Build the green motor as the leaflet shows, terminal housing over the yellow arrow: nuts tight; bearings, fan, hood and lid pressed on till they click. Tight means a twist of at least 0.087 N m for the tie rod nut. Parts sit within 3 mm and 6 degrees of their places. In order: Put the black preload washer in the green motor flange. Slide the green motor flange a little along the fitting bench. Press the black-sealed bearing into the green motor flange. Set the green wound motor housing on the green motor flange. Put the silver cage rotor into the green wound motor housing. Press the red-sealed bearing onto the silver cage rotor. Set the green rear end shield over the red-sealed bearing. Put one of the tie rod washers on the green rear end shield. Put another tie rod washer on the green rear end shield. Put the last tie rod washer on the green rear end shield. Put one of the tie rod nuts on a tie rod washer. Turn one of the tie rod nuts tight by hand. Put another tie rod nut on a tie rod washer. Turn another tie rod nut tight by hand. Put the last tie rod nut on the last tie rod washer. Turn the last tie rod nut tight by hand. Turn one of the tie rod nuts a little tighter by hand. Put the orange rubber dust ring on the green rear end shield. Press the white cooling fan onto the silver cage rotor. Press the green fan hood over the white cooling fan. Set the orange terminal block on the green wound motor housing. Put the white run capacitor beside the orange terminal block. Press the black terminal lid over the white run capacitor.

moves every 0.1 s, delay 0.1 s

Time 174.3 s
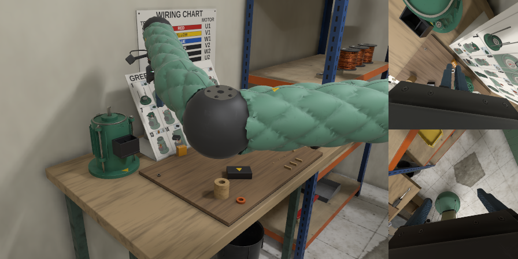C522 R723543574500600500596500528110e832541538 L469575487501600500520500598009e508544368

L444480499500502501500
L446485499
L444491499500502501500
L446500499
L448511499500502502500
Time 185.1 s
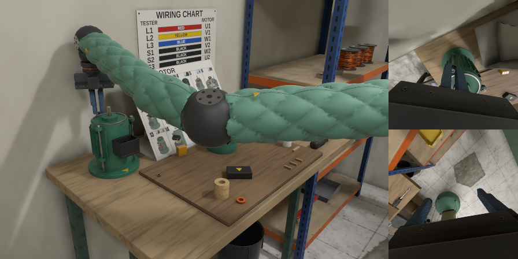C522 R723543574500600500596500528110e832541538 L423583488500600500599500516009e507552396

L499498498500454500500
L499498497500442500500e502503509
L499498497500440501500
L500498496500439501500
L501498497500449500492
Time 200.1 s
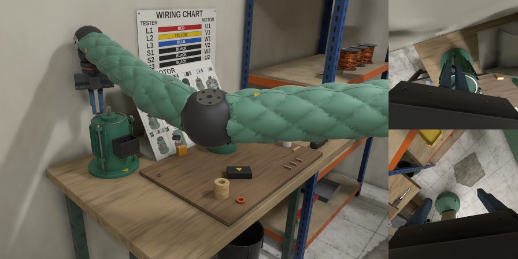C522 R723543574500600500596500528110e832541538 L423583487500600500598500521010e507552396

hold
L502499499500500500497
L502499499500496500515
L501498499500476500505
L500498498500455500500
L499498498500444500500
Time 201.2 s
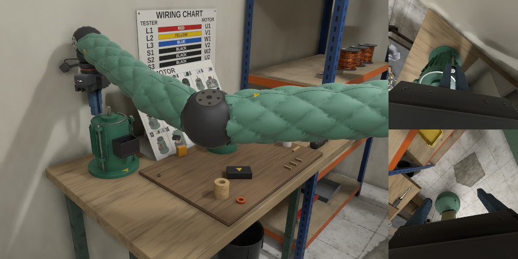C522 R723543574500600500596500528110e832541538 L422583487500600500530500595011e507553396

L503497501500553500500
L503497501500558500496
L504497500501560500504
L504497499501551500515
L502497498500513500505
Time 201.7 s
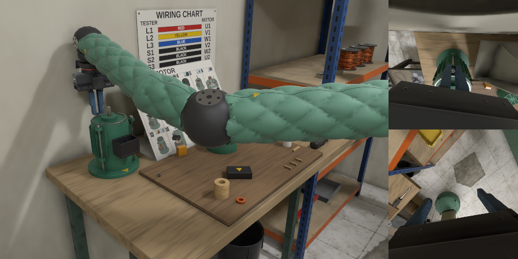C522 R723543574500600500596500528110e832541538 L422583487500600500588500547010e507553396

L500497498500470500500
L500498499500446500500e501502512
L500499498500441500500
L500498497500441500500
L500498497500449500492
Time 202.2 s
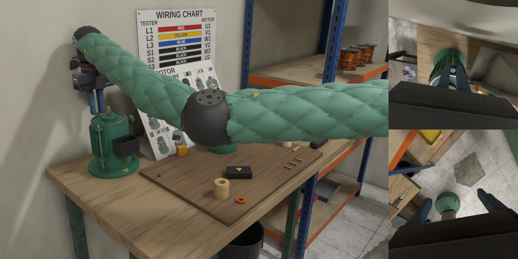C522 R723543574500600500596500528110e832541538 L422583487500600500563500578015e507552396

L501498498500488500500
L502498500500529500500
L503498500500553500500
L503498501500559500497e501498509
L504498500500559500500
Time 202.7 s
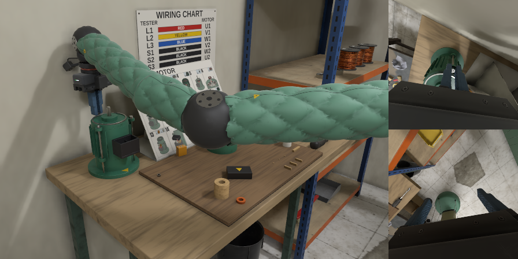C522 R723543574500600500596500528110e832541537 L422583487500600500562500578009e507553396

L504498499500551500506
L502498499500513500500
L500497498500471500500
L500497498500447500500
L500498497500441500500e501503510
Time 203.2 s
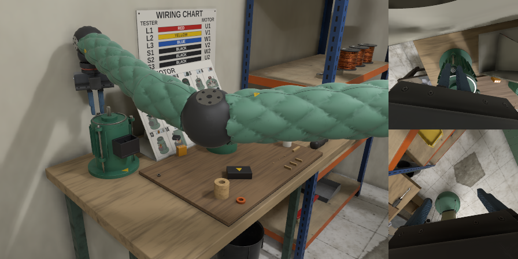C522 R723543574500600500596500528110e832541538 L422583487500600500589500545015e507552396

L500498497500440500500
L500498497500448501492
L502498499500487500500
L502498500500531500500
L503498501500554500500
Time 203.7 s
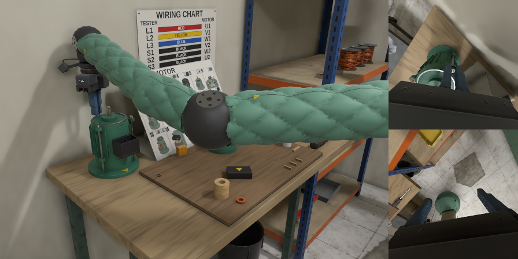C522 R723543574500600500596500528110e832541537 L422583486500600500529500596009e507553396

L503497501500558500500
L504497500500560500497e500497508
L504497500500551500506
L502497499500513500500
L500497498500470500500
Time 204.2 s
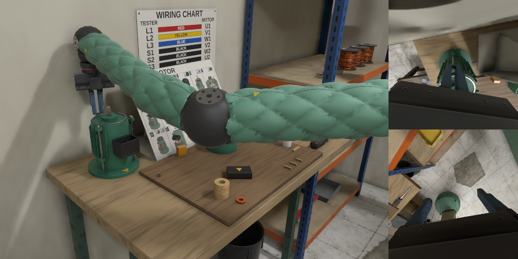C522 R723543574500600500596500528110e832541538 L423583487500600500595500530009e507552395

L500497498500446500500
L500498497500440500500
L500499497500441500500e501502509
L500499496500449501492
L501497498500487501500
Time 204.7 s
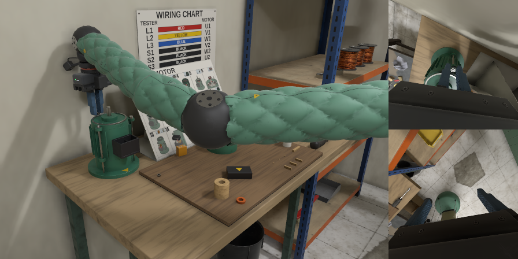C522 R723543574500600500596500528110e832541538 L422583487500600500546500589015e507553396

L502498500500530500500
L503498501500554500500
L503498501500558500500
L504498501500560500497
L504498500500553500506
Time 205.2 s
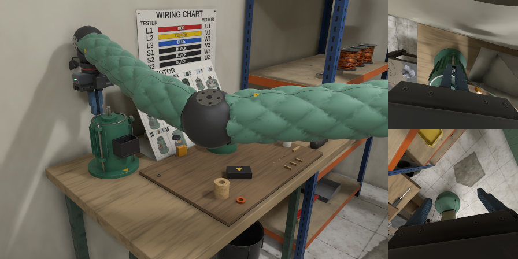C522 R723543574500600500596500528110e832541538 L422583487500600500577500564009e507553396

L502498499500513500500
L500498498500470500500e501502511
L500498498500446500500
L500497497500441500500
L500498497500440500500
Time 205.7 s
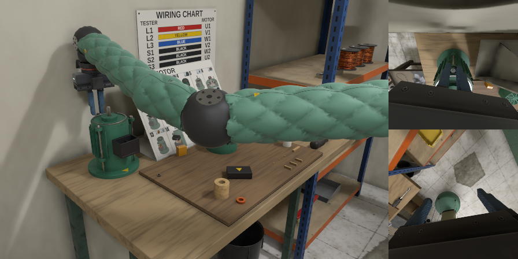C522 R723543574500600500596500528110e832541538 L422583487500600500579500562015e507552396

L500498497500448500492
L501498499501487500500e501502509
L502497500501530500500
L503497501500554500500
L504498501500559500500
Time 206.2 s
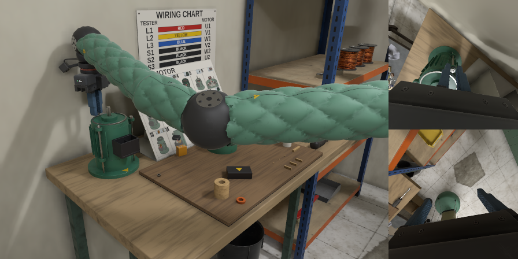C522 R723543574500600500596500528110e832541538 L422583487500600500545500589015e507553396

L504498501500560501500e500499508
L504498500500551501505e500498506
L502498499500513500500e500499510
L501498498500470500500
L499498498500445500500
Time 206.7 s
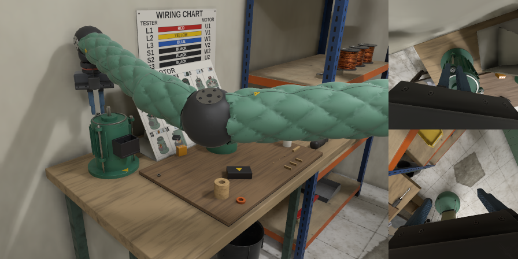C522 R723543574500600500596500528110e832541538 L423583487500600500596500529015e507552395

L499498498500441500500
L500498497500441500500
L501498496500449500492
L502498498500487500500
L502497500500530500500
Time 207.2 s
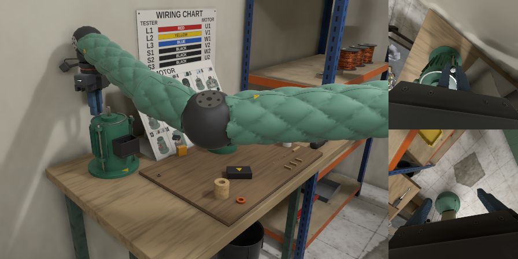C522 R723543574500600500596500528110e832541538 L422583486500600500530500596011e507554396

L503497501500554500500e500496510
L503497501500559500497
L504497500500559500497
L504497500500557500500
L503497500500536500497
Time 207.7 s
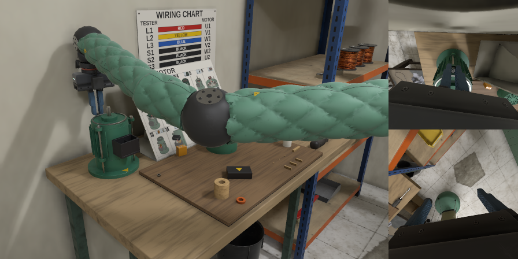C522 R723543574500600500596500528110e832541538 L422583487500600500589500546010e507552396

hold
L502497499501502500500
hold
L502497499500500500500
L502497499500500500515
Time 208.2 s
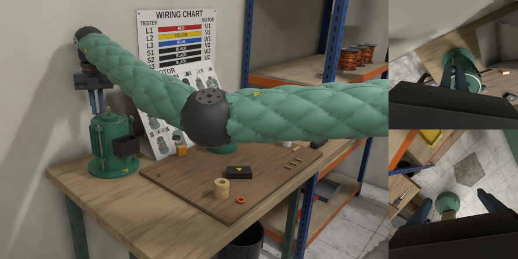C522 R723543574500600500596500528110e832541538 L423583487500600501599500516010e507552395

L502497499500500500505
hold
hold
hold
hold
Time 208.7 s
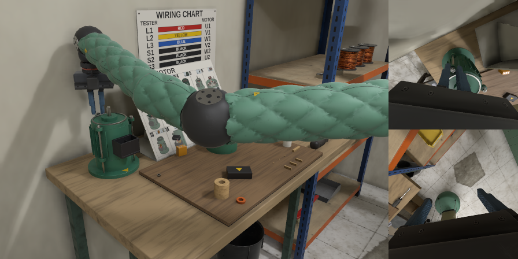C522 R723543574500600500596500528110e832541537 L423583487500600500599500516015e507552395

L501499500500498500500
L500499499500487500500
L500498499500475500500
L500497498500468500500
L500498498500469500500
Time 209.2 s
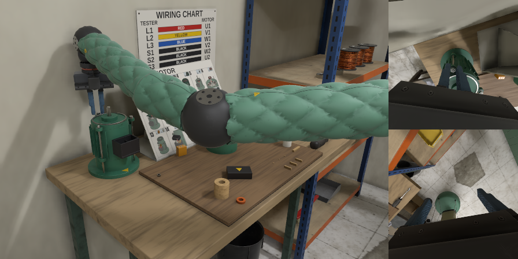C522 R723543574500600500596500528110e832541538 L422583487500600500594500533015e507552396

L500498498500480500500
L501498498500492500485
hold
hold
hold
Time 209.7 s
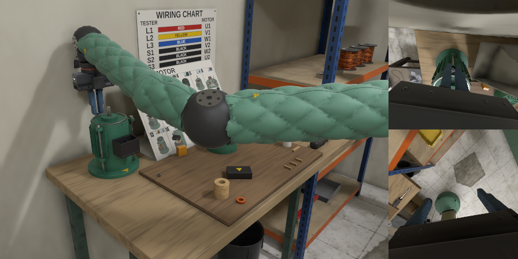C522 R723543574500600500596500528110e832541538 L422583487500600500580499560009e507553396

L501498498500501500500
L501498498500504500500
L501498499500508501500
L501498499500510501500
L501498498500510500500
L501498498500510500500
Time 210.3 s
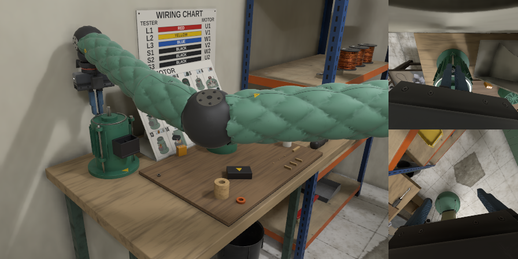C522 R723543574500600500596500528110e832541538 L422583487500600500585500552009e507553396

L501498498500509500500
L501498498500506501500
hold
hold
L501498498500508500500
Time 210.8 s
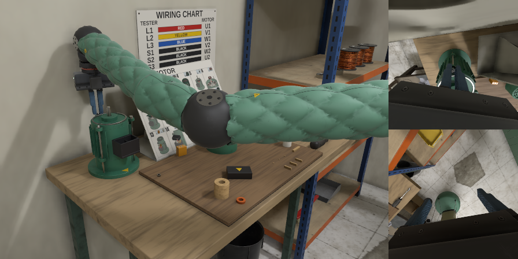C522 R723543574500600500596500528110e832541538 L422583487500600500591500542009e507553396

L502498499500515500500e500499510
L502498499500519500500
L502498499500518500500
L502498498500512500500
hold
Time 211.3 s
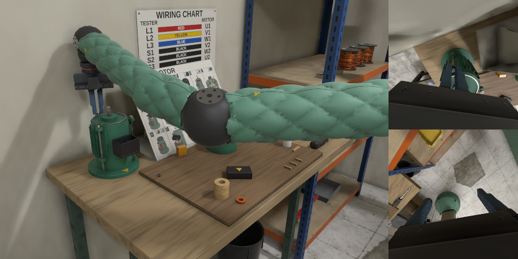C522 R723543574500600500596500528110e832541538 L423583487501600500598499520009e507552396

L501498498
hold
L502498499
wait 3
L502498499500500500515
L502498499500500500507
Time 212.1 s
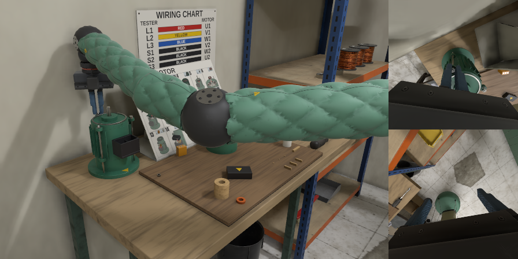C522 R723543574500600500596500528110e832541538 L423583487500600500599499516009e507552395

hold
L502497499
hold
hold
L501498499500499500500
L500498499500484500500
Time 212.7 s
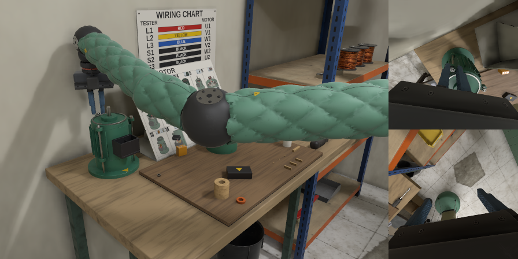C522 R723543574500600500596500528110e832541538 L423583487501600500599499516016e507552395

L499498498500464501500
L499498498500452501500
L500498497500449500500
L500498497500449500500
L500499497500450500500
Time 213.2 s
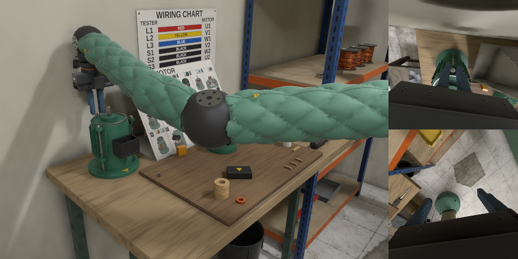C522 R723543574500600500596500528110e832541538 L422583487500600500573500569016e507553396

L501498498500464500500e501502510
L501498498500485500484
hold
L502497499500500500500
hold
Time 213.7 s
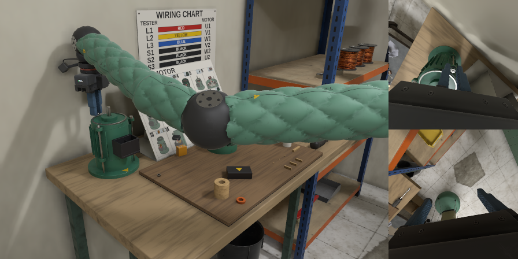C522 R723543574500600500596500528110e832541538 L421583487500600500531500595010e507553396

L502498499500501500500
L502498499500509500500
L502498499500520500500
L502498499500528500500
L503498499500530500500
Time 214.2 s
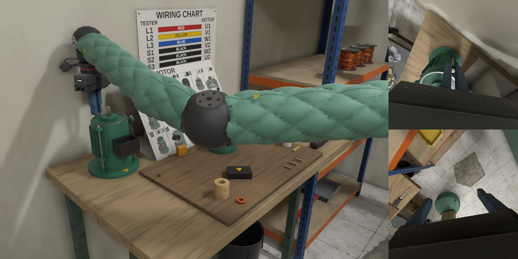C522 R723543574500600500596500528110e832541538 L422583487500600500543500590009e507553396

L503498499500530500500
L503498499500530500500
L503497499500529500500
L503497499500530500500
L503497499500530500500
